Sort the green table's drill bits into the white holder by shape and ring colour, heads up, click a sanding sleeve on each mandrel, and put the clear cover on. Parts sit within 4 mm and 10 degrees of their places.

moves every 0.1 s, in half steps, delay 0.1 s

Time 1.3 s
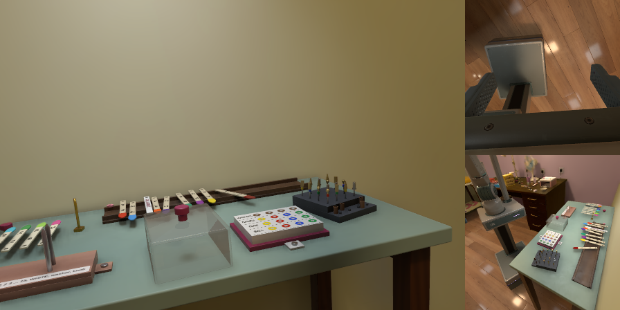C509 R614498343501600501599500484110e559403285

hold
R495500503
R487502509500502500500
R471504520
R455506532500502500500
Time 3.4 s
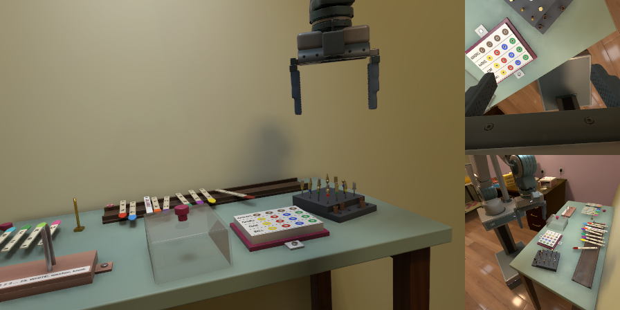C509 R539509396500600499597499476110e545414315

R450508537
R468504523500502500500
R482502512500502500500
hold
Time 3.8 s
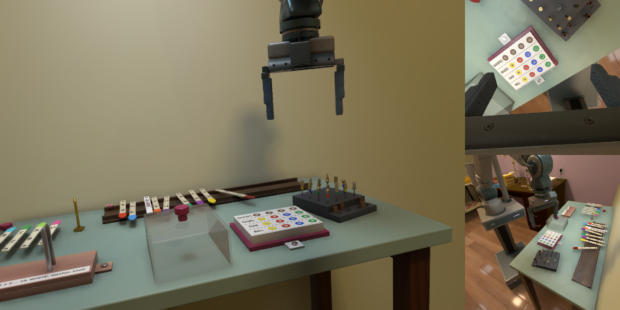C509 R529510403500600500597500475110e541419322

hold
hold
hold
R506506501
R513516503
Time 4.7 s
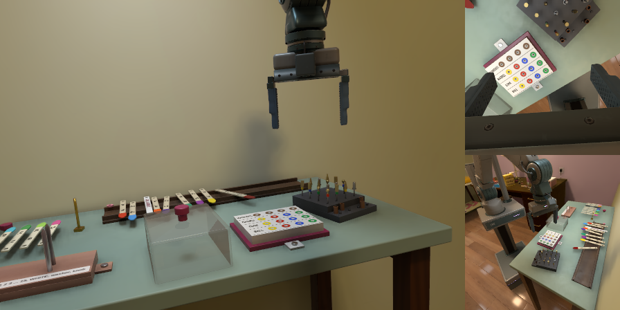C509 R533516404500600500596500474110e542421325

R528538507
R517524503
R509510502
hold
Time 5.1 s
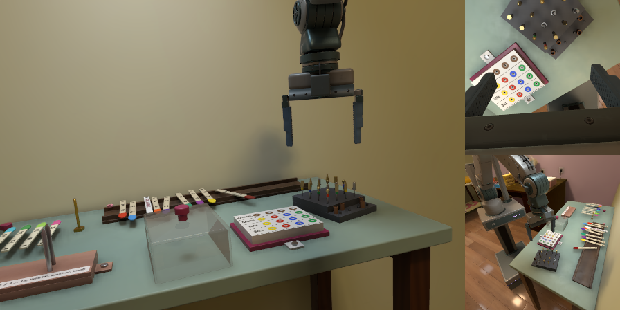C509 R539524406500600500596500473110e544424329

hold
hold
R500514498500500500460
R500532500500500500460
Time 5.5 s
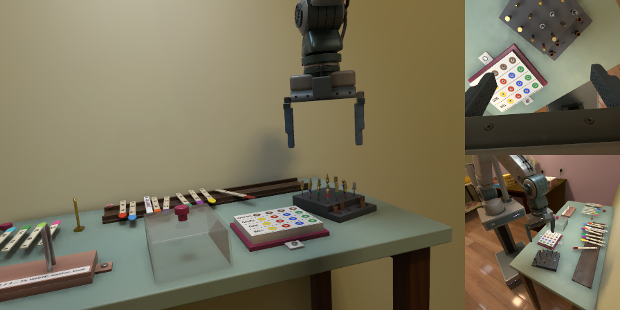C509 R539525406500600500596500473110e544424329

R500556500500500500460
R498570502502500500460
R498564500502500500463
R500546500
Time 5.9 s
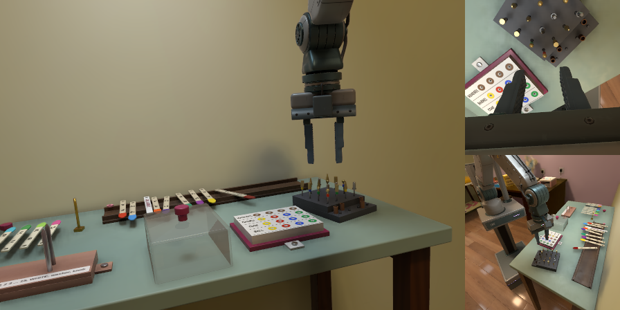C509 R539534406500600500596500473029e544428332

R500522500
hold
hold
hold
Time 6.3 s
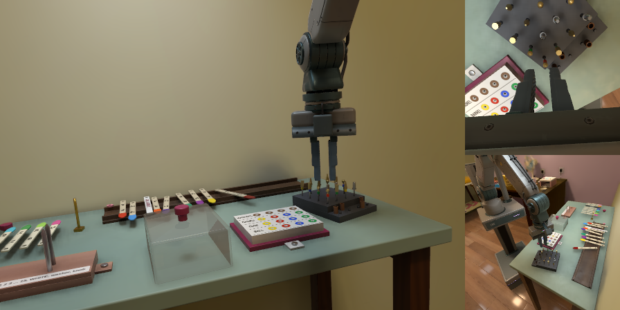C509 R539541406500600501596500473016e544430335

R500512500
R500526500
R500536498
R500534498
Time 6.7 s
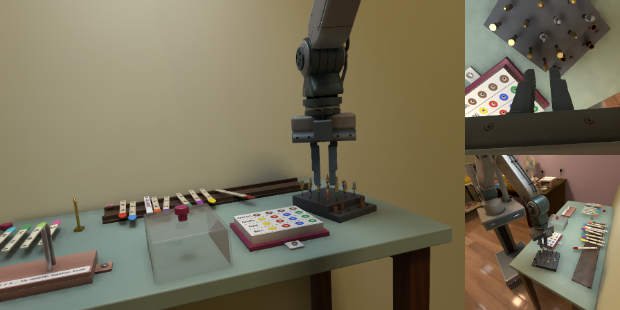C509 R539544406500600501596500473016e544431336

R500520500
R500508500
hold
R500500500500500500484
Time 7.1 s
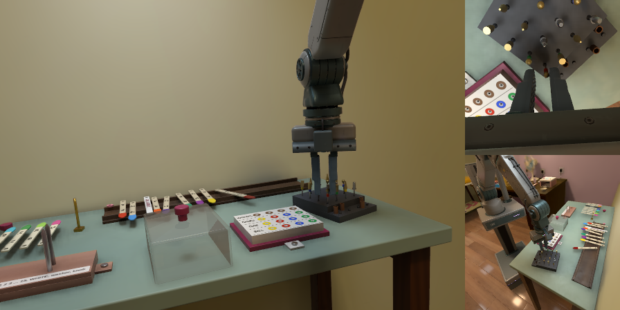C509 R539548406500600501596500473016e544433338

hold
hold
hold
R500498500
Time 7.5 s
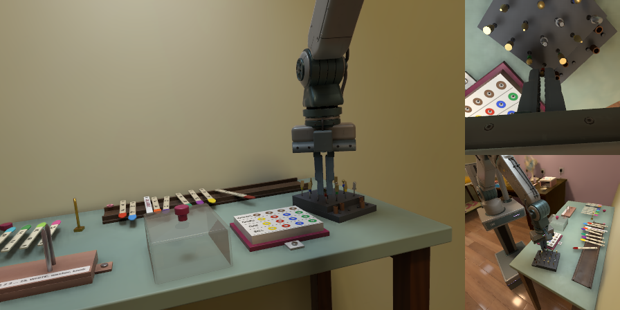C509 R539548406500600501596500473005e544434338

R500490500
R500474500
R500450500
R497432496500502500500
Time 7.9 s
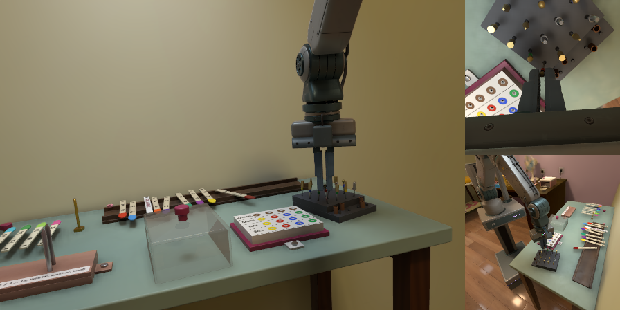C509 R539544406500600501596500473005e544432337

R479434478500508500500
R457448458500514500500
R439472439500516500500
R433490432500518500500
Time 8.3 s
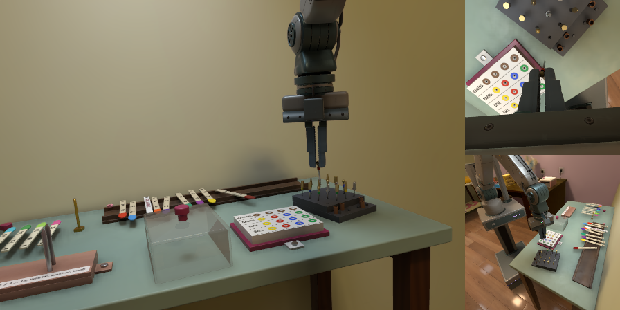C509 R533532400500600501594500467005e541425329

R431502430498518500500
R431506432498518500500
R444522444500516500500
R461536459500512500500
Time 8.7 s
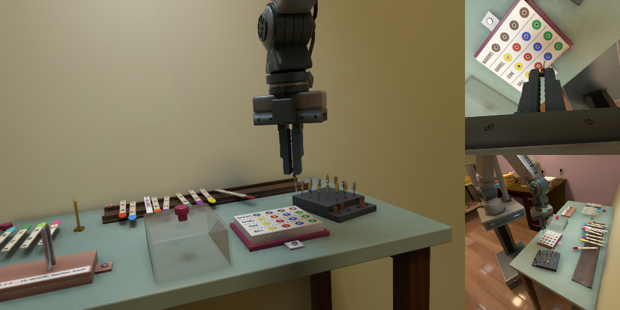C509 R519533386500600501590500455005e534418321

R481536479500506500500
R494528493
R500514500
hold
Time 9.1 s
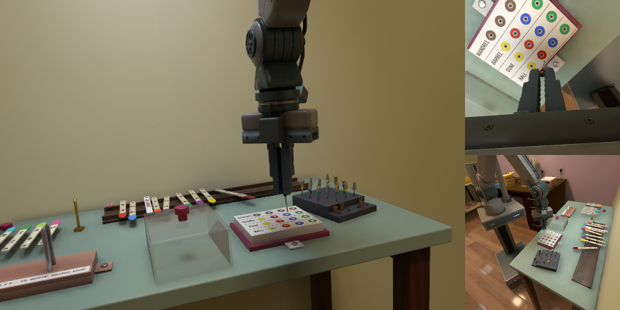C509 R516540382500600501588500452005e530419321

hold
R500500500
hold
R498508500
R496514503
R496522503
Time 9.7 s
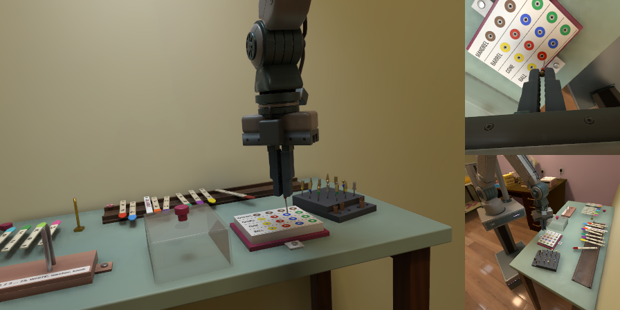C509 R515540382500600501588500452005e530420322

R496524503
R498522500
R500518500
R500520500
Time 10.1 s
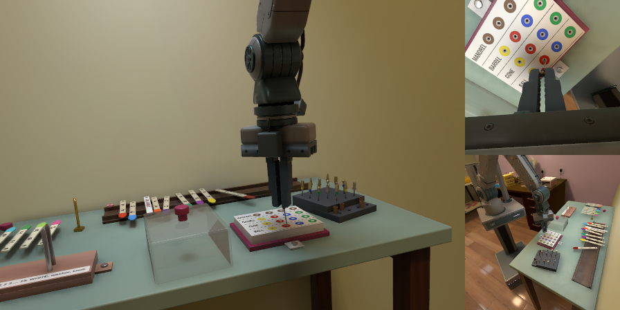C509 R515545383500600501588500452005e529422325

R502522500
R500516500
hold
R500504500
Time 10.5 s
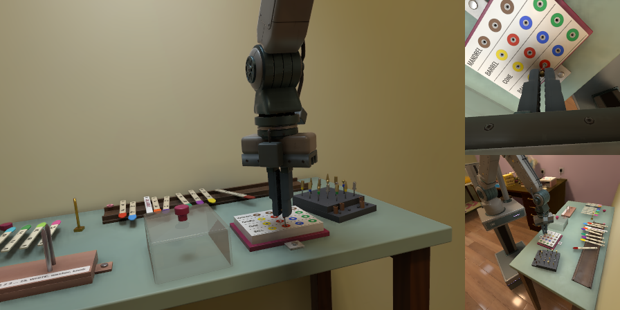C509 R515548383500600501588500452005e529424326

hold
R500504500500502500511
hold
hold
hold
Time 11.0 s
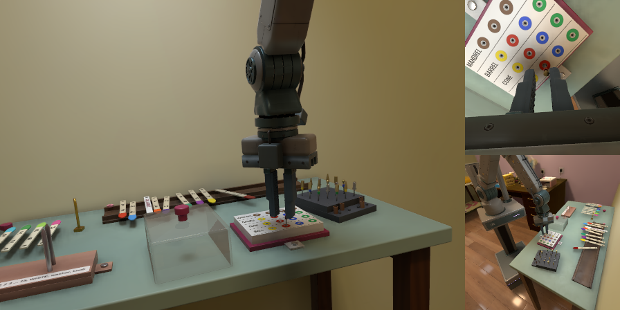C509 R515549383500600501587500451016e529424327

hold
R500492500
R500484500
R500468500
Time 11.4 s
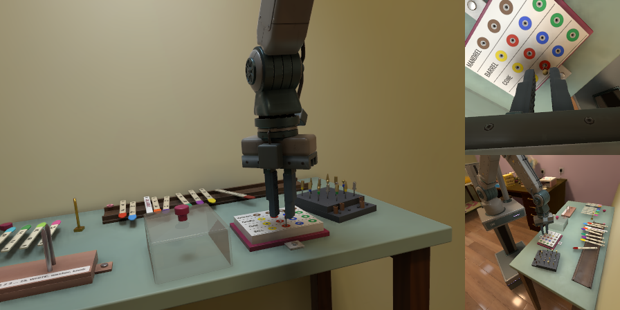C509 R515549383500600501587500451016e529424326

R505456503500498500500
R525452521500494500500
R547458541500488500500
R569476559498484500500
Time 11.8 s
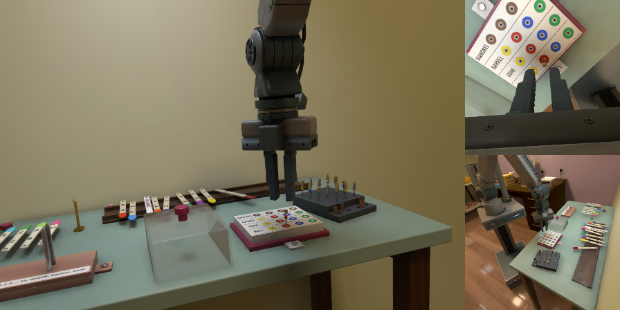C509 R516541384500600502588501453016e531420323

R577492566498482500500
R580502569500482500500
R578502570500484500500
R572504563500484500500
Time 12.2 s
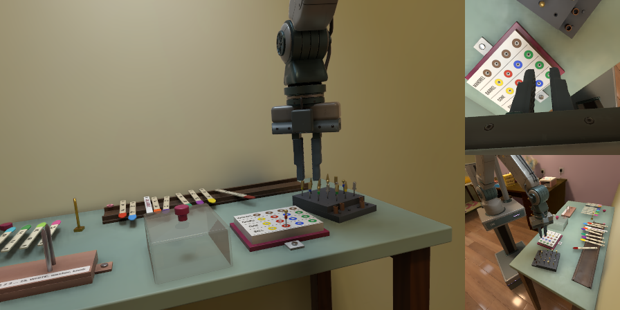C509 R531538397500600501593500464016e539424329

R562508553502486500500
R542514534502490500500
R522516516
R507512507
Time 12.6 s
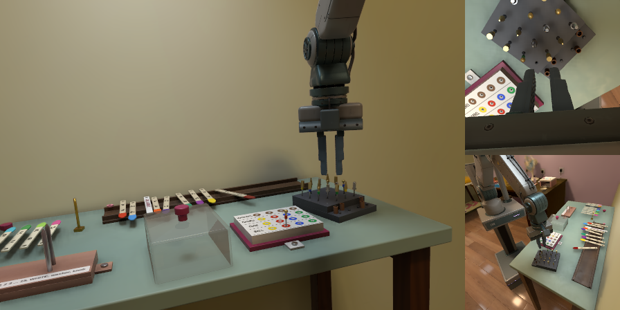C509 R544539408500600501596500473016e546431335

hold
hold
hold
R498512498
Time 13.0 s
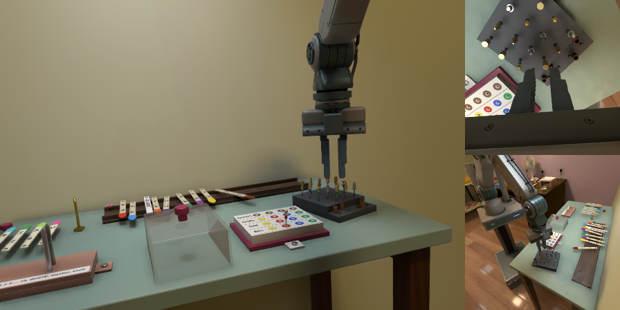C509 R545541409500600501596500473016e546432336

R498526498
R500536498
R500534500
R500522498
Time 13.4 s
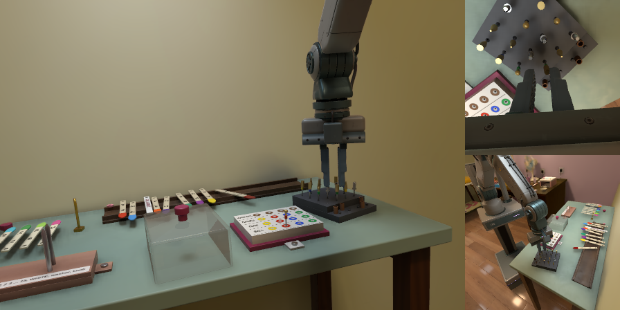C509 R544545409500600501596500473016e546434338

R500522498498500500490
hold
hold
hold
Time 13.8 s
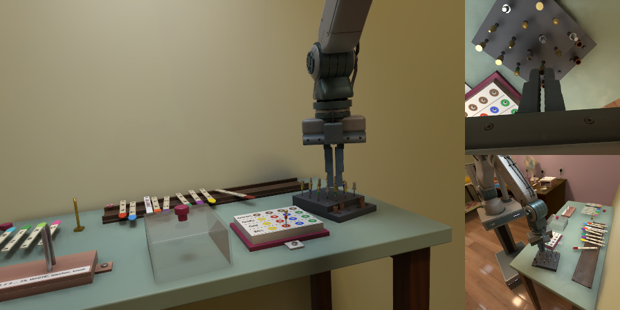C509 R545545409501600502596500473004e546434338

R498518498
R498506498
R498484498
R500452500
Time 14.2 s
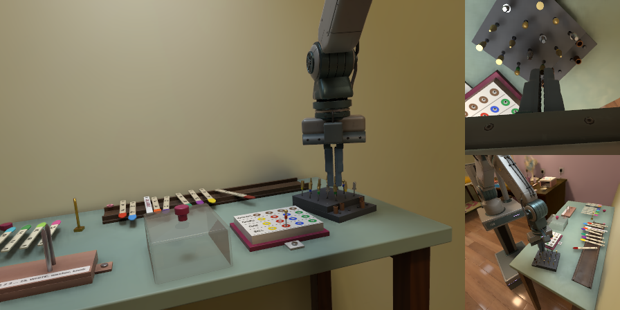C509 R544545409501600501596500473002e546434338

R486432493500504500500
R459436478500514500500
R430462465500522500500
R414486458500526500500e461472471
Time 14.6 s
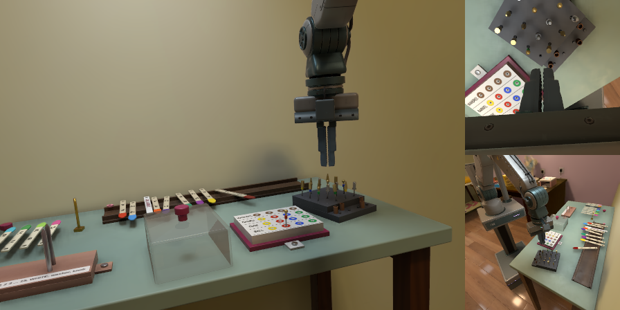C509 R539533406500600501594500467002e544428333

R420510459500524500500
R438530468500520500500
R461540481498514500500
R482536491
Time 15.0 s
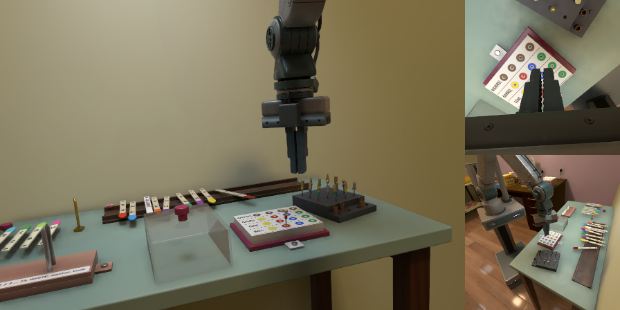C509 R524536399501600501588500453002e536424329

R496524499
hold
hold
hold
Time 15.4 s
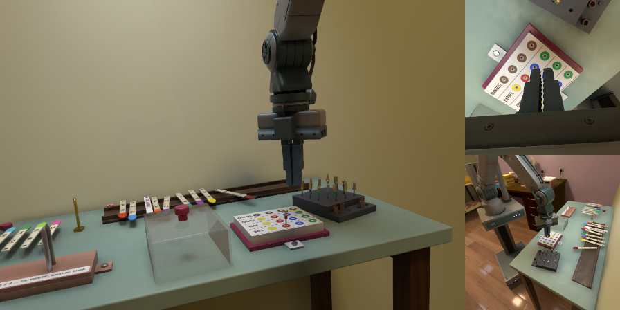C509 R523540398500600501587500451002e535426331

R502498500
R504496501
R516490507500492500500
R532488516500484500513
R557490529502480500500
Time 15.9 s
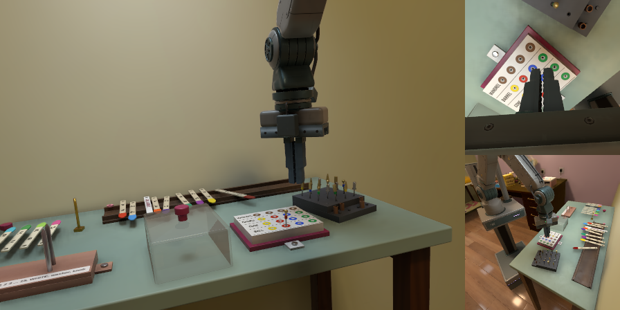C509 R525539399500600500589500454002e536426331

R575498538500478500500
R579502539500478500500
R570506535500480500500
R548510523500488500500
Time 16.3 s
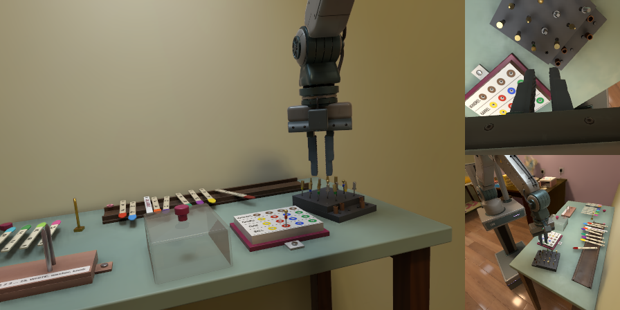C509 R539538406500600501595500468015e543429334

R527514513500494500500
R509512506
hold
R500500500
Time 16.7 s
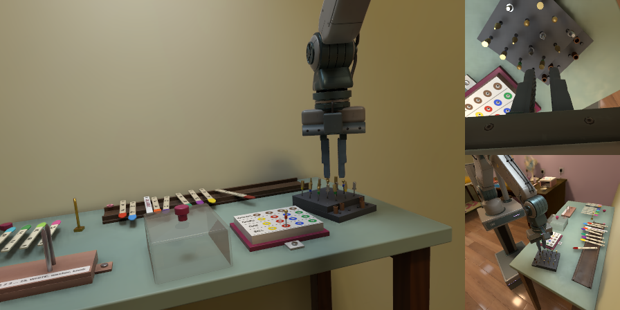C509 R545541409500600501596500473015e547432337

hold
R500502498
R500514498
R500526498
R500534500
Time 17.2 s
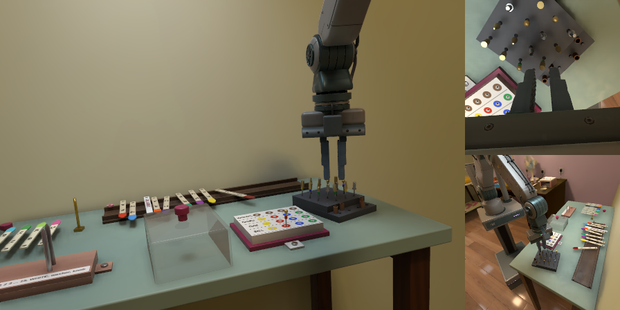C509 R544542409500600501596500473015e547432337

R500534500
R500522500
hold
hold
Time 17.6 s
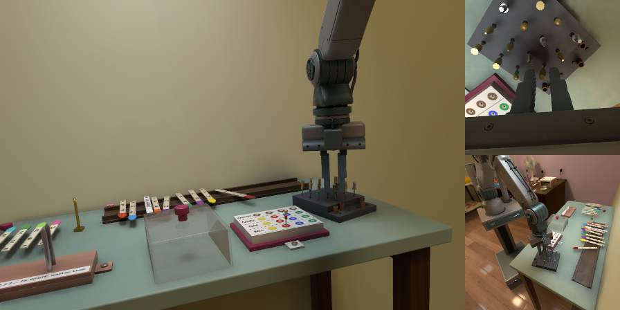C509 R544548409500600501596500473015e547435339

R500500500500500500484
R500500500
hold
hold
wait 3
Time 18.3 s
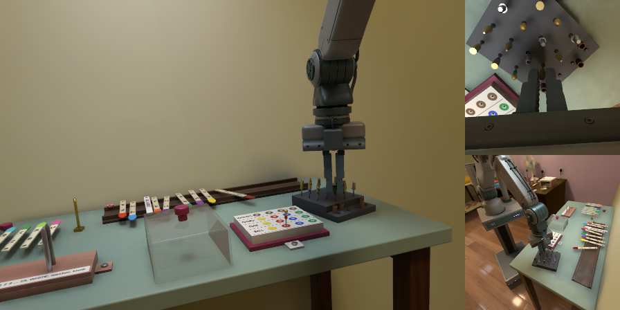C509 R544548409501600501596500473006e547435339

hold
R500498500
R500488500
R500474500
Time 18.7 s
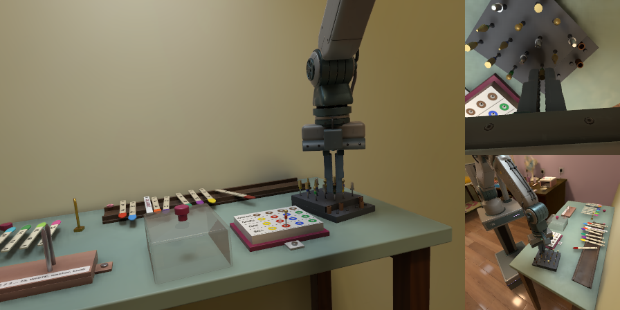C509 R544548409500600501596500473005e547435339

R500450500
R495432497500502500500
R472434485500508500500
R445450472500518500500
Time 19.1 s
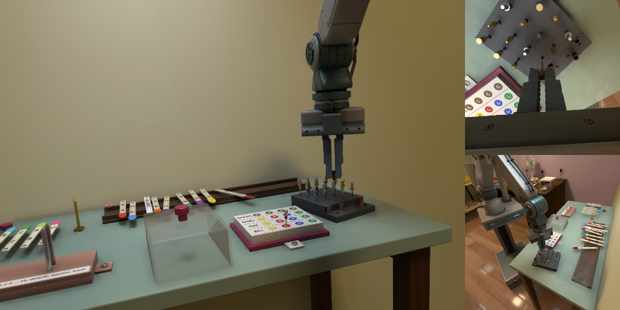C509 R544539409500600501596500472005e547431336

R421474461500524500500
R414496458500524500500
R427522464500520500500
R450538474500516500500
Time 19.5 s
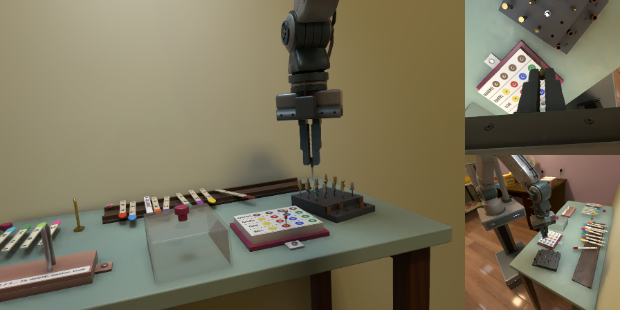C509 R530532402500600501591500459005e539425329

R474540485500510500500
R491530494
R500514500
hold
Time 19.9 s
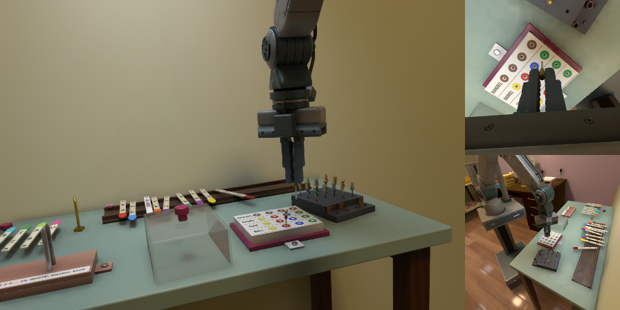C509 R523539398501600501588500452005e534426330

R500500500
hold
R500502500
R504506497
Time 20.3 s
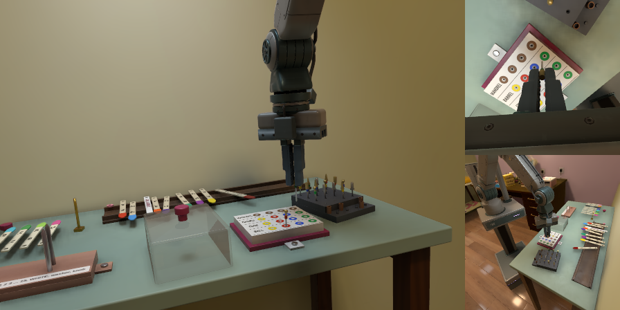C509 R523540398500600501588500452005e534426330

R505512497
R505520497
R504524497
R502522498
